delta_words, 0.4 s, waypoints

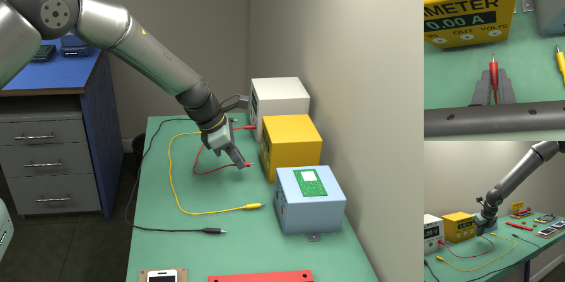R 61 575 814, 50 87 1, 2 0 -100, 10. Base. Camera 624, -1 53 85, 100 1 0

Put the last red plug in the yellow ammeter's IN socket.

R right 4 up 2 away 70 ccw 2 close 10 B500500500
